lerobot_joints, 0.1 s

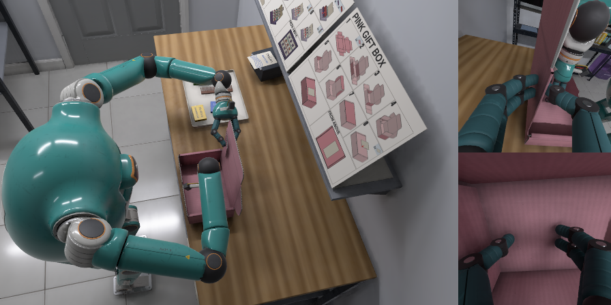R joints 84 40 -68 109 76 -91 -4, 408 -44 839, 0 1 -100, 2 100 1, 61, tips 0 -39 145, 12 38 146, -12 39 146. L joints 61 56 -34 90 131 -65 32, 504 83 995, -8 -94 -34, -99 2 17, 2, tips 0 17 143, 12 -1 144, -12 -4 145. Torso joints 446. Base. Camera 282 -591 2120, 16 49 -86, 97 -22 7
{"right_j1.pos": 84.3, "right_j2.pos": 40.3, "right_j3.pos": -68.2, "right_j4.pos": 109.4, "right_j5.pos": 75.9, "right_j6.pos": -91.3, "right_j7.pos": -3.5, "right_grip.pos": 48, "right_thumb_x.pos": 0.0, "right_thumb_y.pos": -39.2, "right_thumb_z.pos": 145.3, "right_index_x.pos": 11.5, "right_index_y.pos": 38.3, "right_index_z.pos": 146.2, "right_middle_x.pos": -11.5, "right_middle_y.pos": 38.5, "right_middle_z.pos": 146.3, "left_j1.pos": 60.6, "left_j2.pos": 56.4, "left_j3.pos": -33.6, "left_j4.pos": 90.4, "left_j5.pos": 130.8, "left_j6.pos": -65.1, "left_j7.pos": 32.4, "left_grip.pos": 2, "left_thumb_x.pos": 0.0, "left_thumb_y.pos": 16.6, "left_thumb_z.pos": 142.8, "left_index_x.pos": 11.5, "left_index_y.pos": -1.5, "left_index_z.pos": 143.8, "left_middle_x.pos": -11.5, "left_middle_y.pos": -4.0, "left_middle_z.pos": 144.6, "t1.pos": 446.0, "forward.pos": 0.0, "left.pos": 0.0, "turn_left.pos": 0.0}

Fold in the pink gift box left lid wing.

{"right_j1.pos": 83.7, "right_j2.pos": 39.9, "right_j3.pos": -69.0, "right_j4.pos": 108.8, "right_j5.pos": 75.1, "right_j6.pos": -90.8, "right_j7.pos": -3.7, "right_grip.pos": 36, "right_thumb_x.pos": 0.0, "right_thumb_y.pos": -35.2, "right_thumb_z.pos": 145.3, "right_index_x.pos": 11.5, "right_index_y.pos": 40.2, "right_index_z.pos": 146.6, "right_middle_x.pos": -11.5, "right_middle_y.pos": 34.5, "right_middle_z.pos": 147.2, "left_j1.pos": 60.7, "left_j2.pos": 56.4, "left_j3.pos": -33.5, "left_j4.pos": 90.3, "left_j5.pos": 130.9, "left_j6.pos": -65.3, "left_j7.pos": 32.5, "left_grip.pos": 0, "left_thumb_x.pos": 0.0, "left_thumb_y.pos": 0.8, "left_thumb_z.pos": 136.9, "left_index_x.pos": 11.5, "left_index_y.pos": 10.8, "left_index_z.pos": 138.0, "left_middle_x.pos": -11.5, "left_middle_y.pos": 12.2, "left_middle_z.pos": 136.7, "t1.pos": 445.4, "forward.pos": 0.0, "left.pos": 0.0, "turn_left.pos": 0.0}
